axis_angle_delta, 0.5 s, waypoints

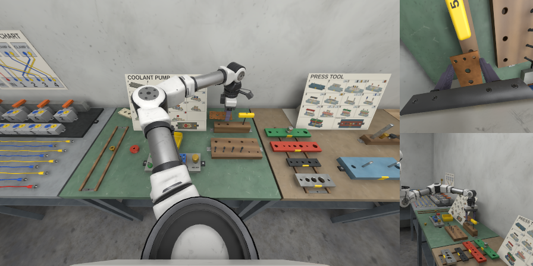R 792 -143 108, 1 0 -100, -100 8 -1, 59. Base. Head 0 49. Camera 249 0 576, 66 0 -75, 0 -100 0

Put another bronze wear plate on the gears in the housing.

position: -15.3 6.4 2.0; rotation: 0.21 0.34 0.92 1.7; gripper: 4.9
base: 0.0 0.0 0.0
